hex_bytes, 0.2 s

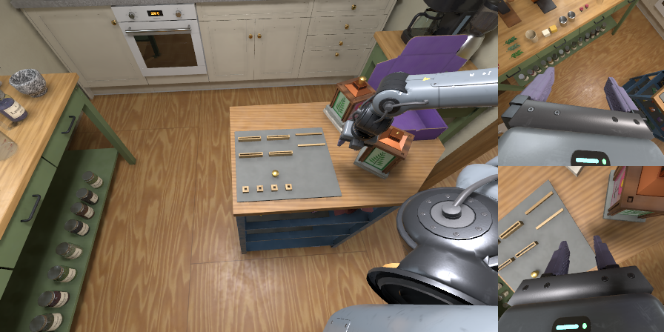R 343 626 466, 11 94 32, 95 -1 -33, 46. L -453 314 -232, -50 77 41, 65 2 76, 94. Base. Head -54 59. Camera 802, 0 86 52, 100 0 0

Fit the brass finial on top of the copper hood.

6D05ED84E85F72D710825800800800800800800000800800800800800
